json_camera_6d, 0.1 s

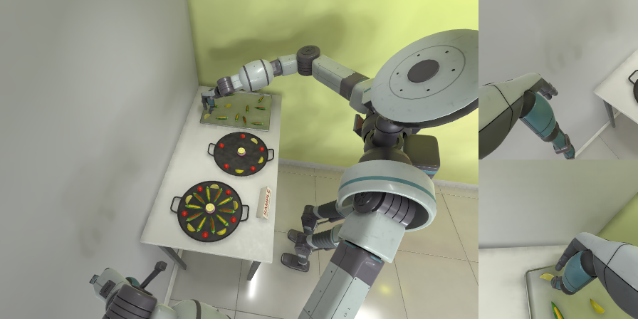R -193 -313 1423, -13 62 78, -68 -63 39, 6, tips 22 40 153, 24 77 155, 9 54 93. L -325 376 670, -3 57 82, 93 32 -19, 119, tips 21 13 152, 30 -130 154, 6 -130 154. Base. Camera 1925, 3 -57 -82
{"right": {"position": [-0.193, -0.313, 1.423], "rotation": [-0.726, 0.473, -0.498, -0.675, -0.627, 0.389], "gripper": 0.006, "thumb": [0.022, 0.040, 0.153], "index": [0.024, 0.077, 0.155], "middle": [0.009, 0.054, 0.093]}, "left": {"position": [-0.325, 0.376, 0.670], "rotation": [0.375, -0.756, 0.537, 0.927, 0.325, -0.189], "gripper": 0.119, "thumb": [0.021, 0.013, 0.152], "index": [0.030, -0.130, 0.154], "middle": [0.006, -0.130, 0.154]}, "base": [0.000, 0.000, 0.000]}

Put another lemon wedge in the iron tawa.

{"right": {"position": [-0.198, -0.309, 1.427], "rotation": [-0.717, 0.479, -0.507, -0.685, -0.621, 0.382], "gripper": 0.009, "thumb": [0.021, 0.038, 0.153], "index": [0.023, 0.079, 0.155], "middle": [0.009, 0.054, 0.093]}, "left": {"position": [-0.325, 0.376, 0.670], "rotation": [0.375, -0.756, 0.537, 0.927, 0.325, -0.189], "gripper": 0.119, "thumb": [0.021, 0.013, 0.152], "index": [0.030, -0.130, 0.154], "middle": [0.006, -0.130, 0.154]}, "base": [0.000, 0.000, 0.000]}
